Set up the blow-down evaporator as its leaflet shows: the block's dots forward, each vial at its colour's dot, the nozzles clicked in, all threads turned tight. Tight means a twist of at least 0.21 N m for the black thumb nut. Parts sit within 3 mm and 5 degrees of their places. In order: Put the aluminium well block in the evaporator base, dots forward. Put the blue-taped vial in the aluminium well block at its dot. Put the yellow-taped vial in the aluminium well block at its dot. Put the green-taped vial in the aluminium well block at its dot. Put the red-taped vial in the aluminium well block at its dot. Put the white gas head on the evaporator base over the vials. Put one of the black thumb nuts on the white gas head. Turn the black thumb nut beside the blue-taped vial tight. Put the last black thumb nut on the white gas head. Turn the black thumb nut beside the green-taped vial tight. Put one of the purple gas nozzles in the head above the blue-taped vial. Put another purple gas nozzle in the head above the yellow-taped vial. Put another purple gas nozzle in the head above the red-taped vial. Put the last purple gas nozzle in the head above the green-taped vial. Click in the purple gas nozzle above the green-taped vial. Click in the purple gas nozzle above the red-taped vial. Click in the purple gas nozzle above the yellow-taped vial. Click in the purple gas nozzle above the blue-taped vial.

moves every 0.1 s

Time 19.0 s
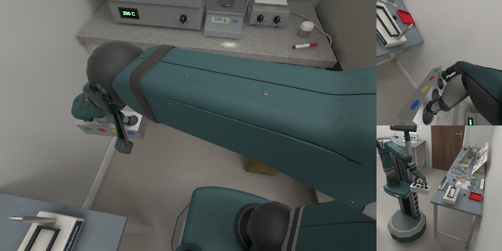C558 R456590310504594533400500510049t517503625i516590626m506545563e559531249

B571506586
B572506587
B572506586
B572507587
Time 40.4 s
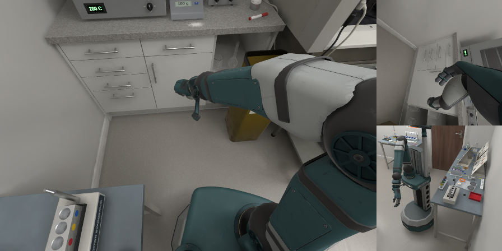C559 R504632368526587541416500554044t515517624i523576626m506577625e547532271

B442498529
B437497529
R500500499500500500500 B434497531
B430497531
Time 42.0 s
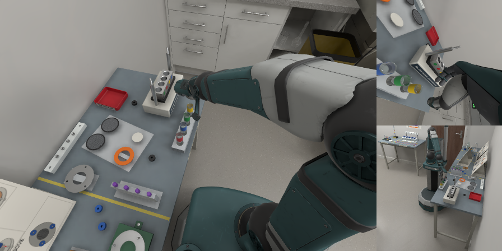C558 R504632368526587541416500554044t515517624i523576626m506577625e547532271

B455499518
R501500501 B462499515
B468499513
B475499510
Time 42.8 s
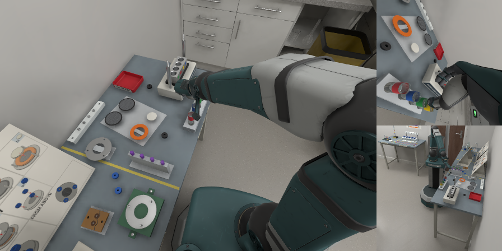C558 R504632368527587541416500554044t515517624i523576626m506577625e546532269

hold
hold
hold
hold
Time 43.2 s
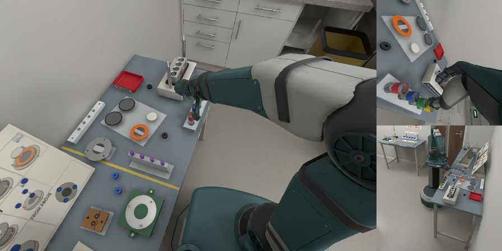C558 R504632368526587541416500554044t515517624i523576626m506577625e546532268

hold
hold
R504506500501500500500 B500500500
R509512500502500499500
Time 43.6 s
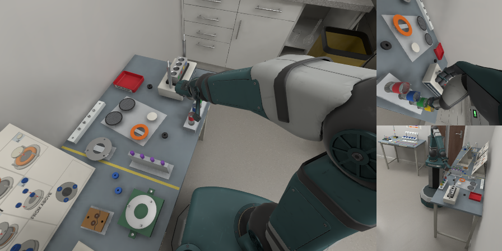C558 R505634368527587542416500554044t515517624i523576626m506577625e546532269

R512516500502500498500
R512516499502500499500
R509513499502500499500
R506508500
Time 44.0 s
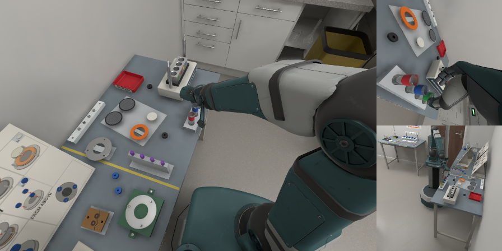C558 R509640368528585544416500554044t515517624i523576626m506577625e545533271

R503504500
hold
R501500500500500500500
hold
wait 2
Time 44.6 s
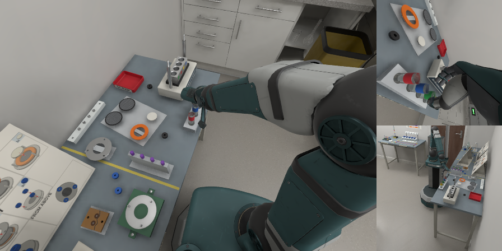C558 R510640368529585544416500554044t515517624i523576626m506577625e545533272

R501506500
R502512500
R501516501
R500517501
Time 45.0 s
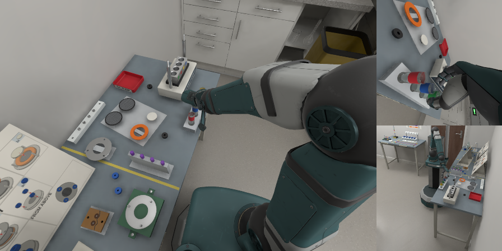C558 R510645368529585544416500555044t515517624i523576626m506577625e544534275

R500516500
R501513499
R501508499
hold
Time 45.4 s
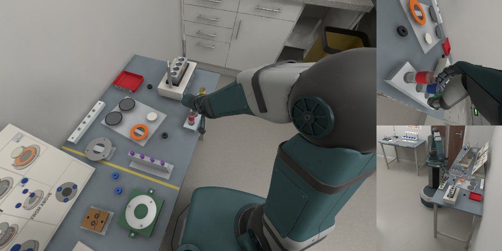C558 R511650368529585544416500555044t515517624i523576626m506577625e542535279

hold
Rt500505500i500495500m500495500
hold
Ri500495500m500495500
Rt500504500i500494500m500495500
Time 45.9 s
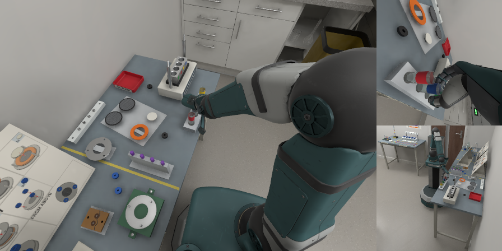C558 R511650368529585544416500555035t515522624i523571626m506572625e542535279

Rt500504500i500494500m500495500
Rt500504500i500494500m500495500
R500500500t500504500i500494500m500495500
Rt500505500i500494500m500495500
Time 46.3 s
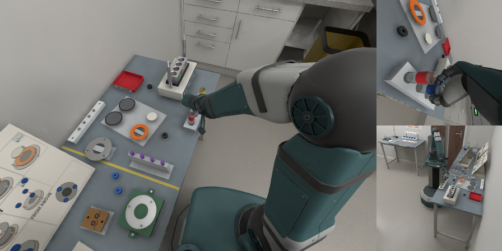C558 R511650368529585544416500555025t515525625i524564626m506566625e542535279

Rt500500499i500499500m500495500
Rm500495500
Ri500500499m500495500
Rt500503500i500496499m500499499
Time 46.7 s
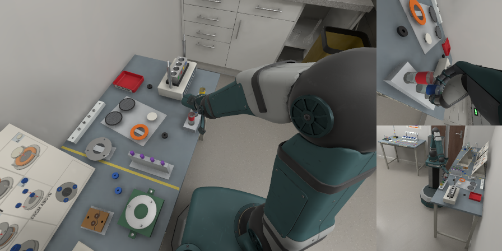C558 R511650368529585544416500555023t515524624i524564626m506560626e542535279

Rt500509499i500494499m500499499
Rt500511498m500498498
hold
Rt501509498i499494498m500496498
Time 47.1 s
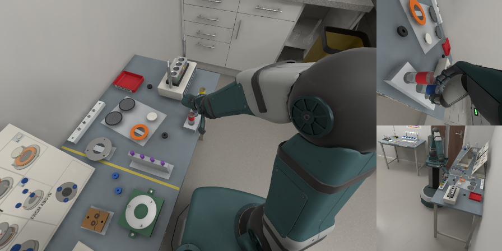C558 R511650368529585544416500555020t515527624i524563626m506561625e542535279

Ri499493498
Rt501509498
hold
Rt501510498i498493498
hold
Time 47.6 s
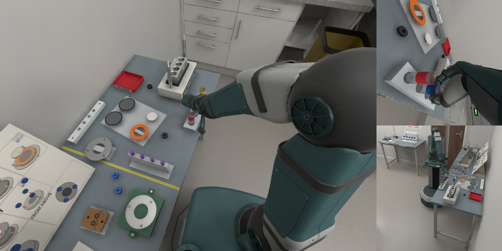C558 R511650368529585544416500555020t515526624i524562626m507561625e542535279

hold
R501500501500500500500t501511498
hold
Ri499492498
hold
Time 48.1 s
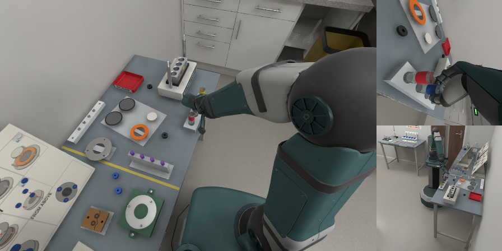C558 R511650368529585544416500555020t515527624i524562626m507561625e542535279

hold
R500492500t501512497m499495498
R500483500
R501476499
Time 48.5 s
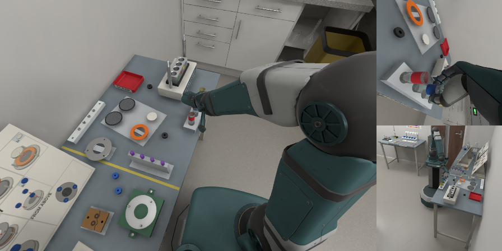C558 R511646368529585544416500555020t515527624i524562626m506561625e543535277

R501472500
R500463502
R499455505
R497452513500501500500
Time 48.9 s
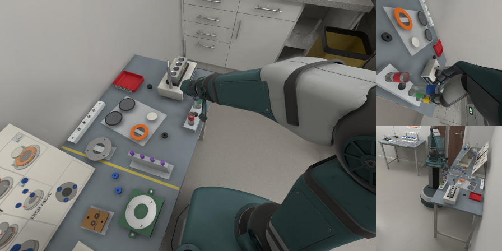C558 R510629369529585544416500555020t515527624i524562626m506560625e547532267

R494455524
R490467536
R488479545500501500500
R488490550t502512497i498491497m500496499
